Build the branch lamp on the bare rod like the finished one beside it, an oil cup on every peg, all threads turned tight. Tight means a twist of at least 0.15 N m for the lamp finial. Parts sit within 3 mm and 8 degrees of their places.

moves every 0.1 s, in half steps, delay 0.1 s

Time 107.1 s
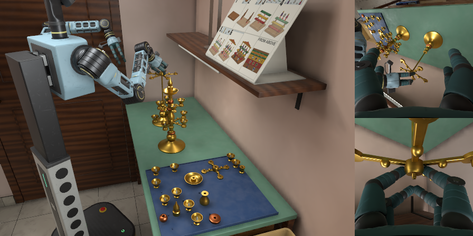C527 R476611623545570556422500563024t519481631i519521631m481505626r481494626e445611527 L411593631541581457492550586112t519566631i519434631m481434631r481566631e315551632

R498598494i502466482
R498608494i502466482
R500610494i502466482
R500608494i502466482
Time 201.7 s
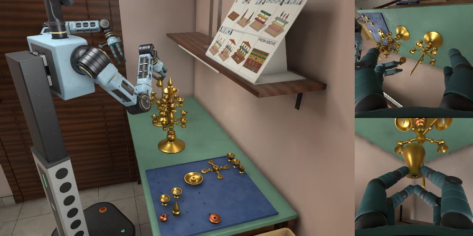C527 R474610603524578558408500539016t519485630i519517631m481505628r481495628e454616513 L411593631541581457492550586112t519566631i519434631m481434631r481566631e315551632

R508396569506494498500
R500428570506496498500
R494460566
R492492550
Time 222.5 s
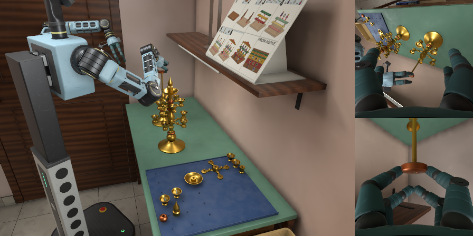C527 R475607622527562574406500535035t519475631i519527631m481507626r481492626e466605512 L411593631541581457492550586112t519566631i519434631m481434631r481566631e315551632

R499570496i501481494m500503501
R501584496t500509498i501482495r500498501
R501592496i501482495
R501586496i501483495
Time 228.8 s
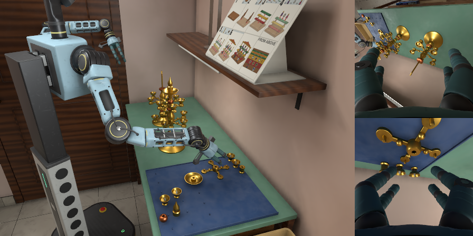C527 R543675490549575544434500575056t518464631i519536631m481535631r481464631e443617449 L411593630541581457492550586112t519566631i519434631m481434631r481566631e315551632

R497500499
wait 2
R501516504t500505500i500495500m500495500r500505500
R505536507
R508554510t500505500i500495500r500505500
R510560511t500502500i500497500m500497500
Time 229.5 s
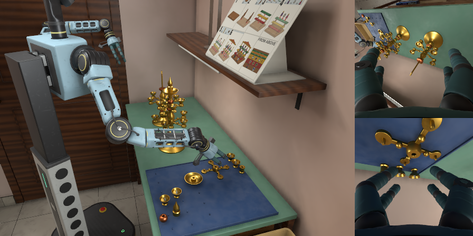C527 R544678490549575544434499575050t518467631i519534631m481533631r481467631e444618450 L411593630541581457492550586112t519566631i519434631m481434631r481566631e315551632

R510552509t500506499i500491499m500491499r500509498
R507538508t500502500i500497500m500497500r500504500
R503522503497500499500t500500501i500499500m500501500r500500499
Rt500498501i500503501m500503501r500497501
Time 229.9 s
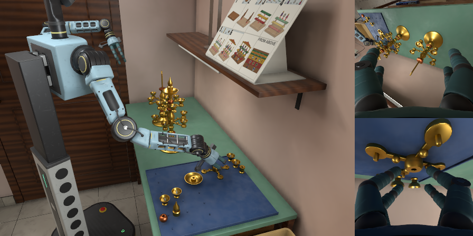C527 R546687492549575544434499575039t518472631i519527631m481527630r481473631e448619456 L411593630541581457492550586112t519566631i519434631m481434631r481566631e315551632

Ri500502500
R497498499500500500500
Ri500501500
Rt500507500i500494500m500494500r500506500
R497498499500498500500t500513500i500488500m500487500r500513500
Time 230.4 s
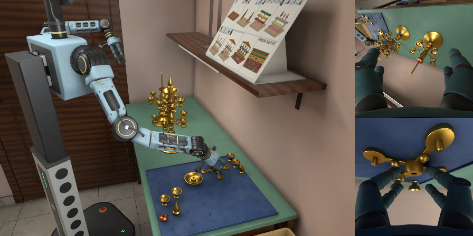C527 R546688492549576543434500575043t518470632i519530631m481530631r481470631e448619457 L411593630541581457492550586112t519566631i519434631m481434631r481566631e315551632

R497500499t500513500i500488500
R497500499500496500500i500488500m500488500r500513500
Rt500500499i500500499m500494500r500506500
R498500501500496500500t500504498i500496498m500498499r500502499
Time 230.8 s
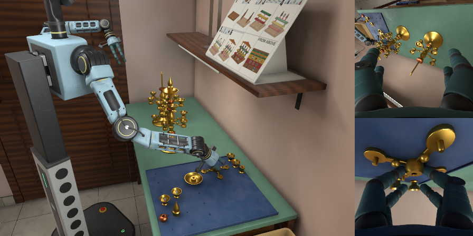C527 R546688492549576544433500574026t518480632i519522632m481518631r481482632e448619457 L411593630541581457492550586112t519566631i519434631m481434631r481566631e315551632

Rt500512496i500486495m500490495r500510495
R499500498500496500500t500519493i500475490m500480490r500520490
Rt500522491i500468486m500475486r500525486
Ri500468485m500481489r500519489
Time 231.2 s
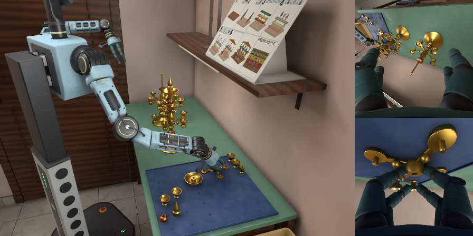C527 R546688492548576545431500573024t518481631i519522631m481508628r481492628e449619457 L411593630541581457492550586112t519566631i519434631m481434631r481566631e315551632

Rm500484491r500515491
Ri500469486m500485492
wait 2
R498476501
R497450503e486498479
R493412509500498500500e481492464
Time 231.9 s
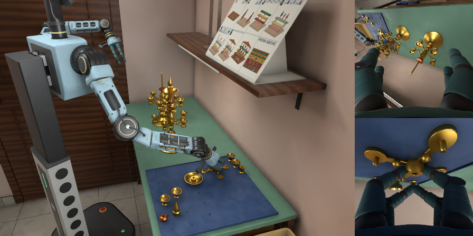C527 R546688492547576545431500572023t518482631i519522631m481505627r481495627e449619457 L411593630541581457492550586112t519566631i519434631m481434631r481566631e315551632

R483388519500496500500e479488459
R473368531
R467364544500494500500
R461366552500494500500
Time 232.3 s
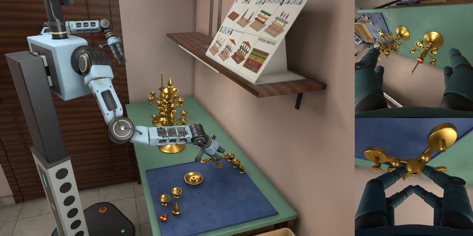C527 R544672495546576545430500571023t518482631i519522631m481505627r481495627e445617450 L411593630541581457492550586112t519566631i519434631m481434631r481566631e315551632

R457372558499492503500
R454374561499490503500
R451376564499490503500e516484492
R449376565499490503500
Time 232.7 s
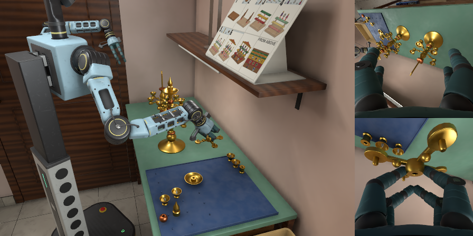C527 R537650504544577546427500569023t518482631i519522631m481505627r481495627e444613444 L411593630541581457492550586112t519566631i519434631m481434631r481566631e315551632

R447378566499488503500
R444378564501488502500
R444378564500486500500
R444380564500486500500
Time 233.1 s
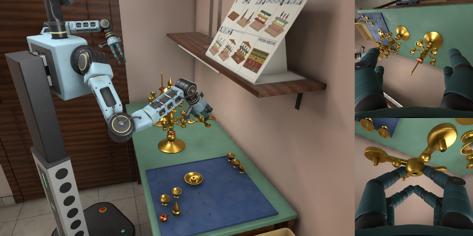C527 R529630515540578548423500564023t518482631i519522631m481505627r481495627e449610444 L411593630541581457492550586112t519566631i519434631m481434631r481566631e315551632

R445380566500484500500
R443382567501484502500
R442382570501484502500e575450526
R441386572502482499500
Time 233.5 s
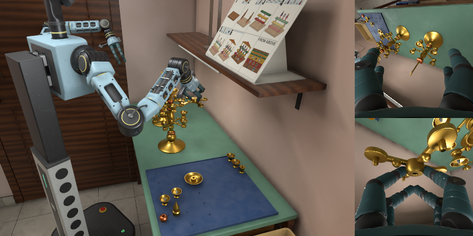C527 R521613525537578550419501559023t518482631i519522631m481505627r481495627e459604445 L411593630541581457492550586112t519566631i519434631m481434631r481566631e315551632

R441390578504482499500
R441398585506480498500
R442408593508478497500e567440557
R446426604509476497500e558464579
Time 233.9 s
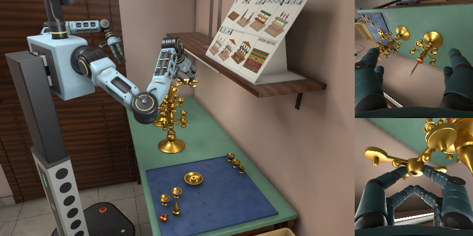C527 R510592540532578554413500550023t518482631i519522631m481505627r481495627e472593451 L411593630541581457492550586112t519566631i519434631m481434631r481566631e315551632

R446444617513476495500e546494598
R447468625513476495500e533512609
R445488630513480495500t500520492i500468485
R440504630509484497500
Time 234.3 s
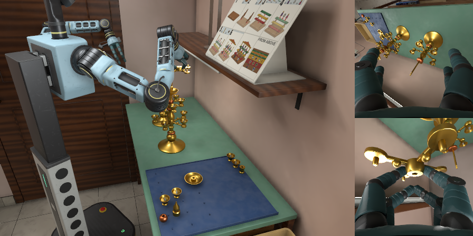C527 R502583559526574562408500538023t518482631i519522631m481505627r481495627e480590466 L411593630541581457492550586112t519566631i519434631m481434631r481566631e315551632

R438514629
R437520627
R437524627500498500500
R440528628498500501500
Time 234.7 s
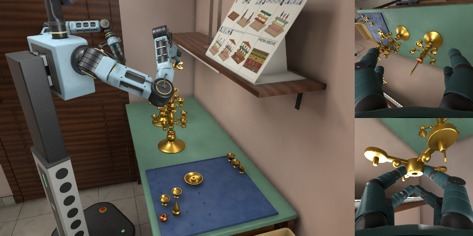C527 R492585582523571566405500532023t519482631i519522631m481505627r481495627e482593485 L411593631541581457492550586112t519566631i519434631m481434631r481566631e315551632

R444530628494502502500
R448534629494504502500
R451536624494504502500
R454538610494504502500
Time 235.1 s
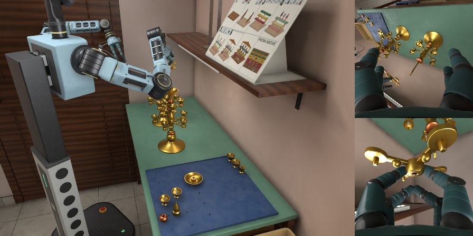C527 R483591604523574564406500533023t519482631i519522631m481505627r481495627e478593505 L411593631541581457492550586112t519566631i519434631m481434631r481566631e315551632

R460536589
R470532559
R482526532
R491516512
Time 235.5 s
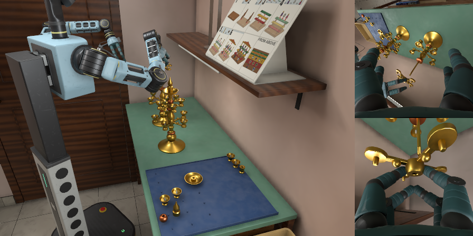C527 R477598621523576561406500535023t519482631i519522631m481505627r481495627e472591519 L411593631541581457492550586112t519566631i519434631m481434631r481566631e315551632

hold
R499500498
hold
hold
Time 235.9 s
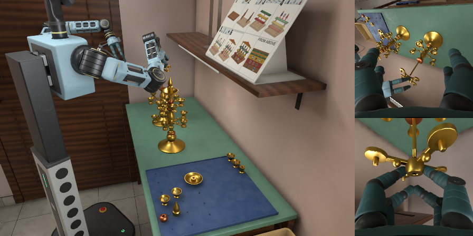C527 R476600623523575562406500535023t519482631i519522631m481505627r481495627e471592520 L411593631541581457492550586112t519566631i519434631m481434631r481566631e315551632

hold
hold
R500496494
R501496491
